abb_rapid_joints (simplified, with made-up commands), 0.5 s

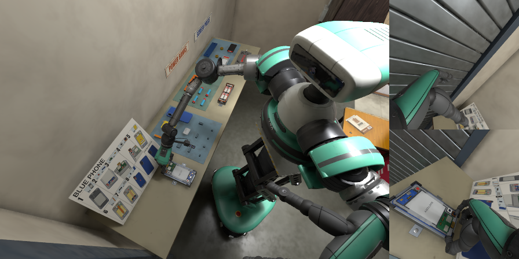R joints 76 31 -114 72 104 -24 -24, 521 -85 38, -3 -3 -100, 56 82 -4, 40, tips 15 9 116, 15 84 118, 6 43 74, -10 40 66, -21 39 59. L joints 82 111 -23 132 96 -68 109, 328 321 687, 73 -55 -40, -61 -79 -4, 96, tips 15 12 123, 21 -106 124, 4 -106 125, -13 -107 122, -28 -104 102. Torso joints 427. Base. Camera 431 342 1000, -8 -55 -83, -98 17 -2
T_ROB_R: MoveAbsJ [76.5,30.6,-113.9,71.9,103.8,-23.8,-23.9], v10, fine, tool0;
T_ROB_R: g_MoveTo 39.5;
T_ROB_R: Set_thumb [14.9,9.1,115.7];
T_ROB_R: Set_index [15.3,83.8,118.0];
T_ROB_R: Set_middle [6.4,43.4,74.1];
T_ROB_R: Set_ring [-9.6,40.0,65.9];
T_ROB_R: Set_little [-21.3,39.3,59.3];
T_ROB_L: MoveAbsJ [81.8,110.9,-22.6,131.9,95.9,-68.1,109.4], v10, fine, tool0;
T_ROB_L: g_MoveTo 96.0;
T_ROB_L: Set_thumb [15.1,12.0,123.1];
T_ROB_L: Set_index [21.1,-105.6,124.2];
T_ROB_L: Set_middle [4.0,-106.2,125.3];
T_ROB_L: Set_ring [-12.5,-106.9,121.5];
T_ROB_L: Set_little [-28.1,-104.4,102.2];
Set_torso [427.2];
Set_base [0.0,0.0,0.0];

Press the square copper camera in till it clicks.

T_ROB_R: MoveAbsJ [82.1,31.4,-117.6,76.3,102.5,-26.3,-18.4], v50, fine, tool0;
T_ROB_R: g_MoveTo 41.7;
T_ROB_R: Set_thumb [14.4,8.1,115.5];
T_ROB_R: Set_index [15.2,86.0,118.0];
T_ROB_R: Set_middle [6.4,43.1,73.7];
T_ROB_R: Set_ring [-9.6,40.0,66.0];
T_ROB_R: Set_little [-21.1,39.2,59.1];
T_ROB_L: MoveAbsJ [81.5,110.5,-21.9,131.6,96.0,-68.6,109.4], v20, fine, tool0;
T_ROB_L: Set_thumb [15.0,12.0,123.1];
Set_torso [425.5];
Set_base [0.1,0.0,0.0];
